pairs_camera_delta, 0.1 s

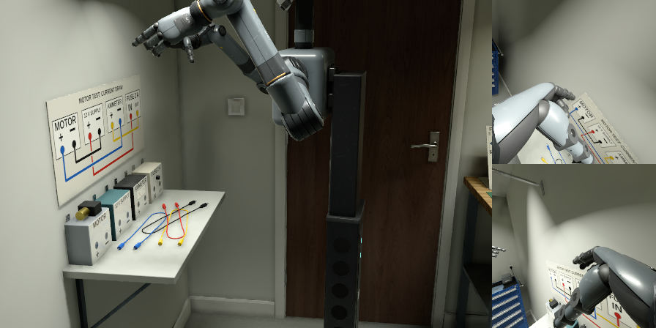R -255 -406 1897, -1 77 -64, -89 -30 -34, 96, tips 17 -13 122, 29 106 124, 6 107 125, -18 107 121. L -231 -326 1334, -53 18 83, 67 -51 54, 81, tips 17 13 122, 29 -106 124, 6 -63 111, -14 -66 115. Base. Camera 1611, -1 -96 -27

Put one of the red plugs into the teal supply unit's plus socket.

R: position x=+0 y=+0 z=+0 | L: position x=+0 y=+0 z=+0 grip=-10 index index_x=+0 index_y=+1 index_z=+0 middle middle_x=+0 middle_y=+19 middle_z=-35 ring ring_x=+1 ring_y=+26 ring_z=-47
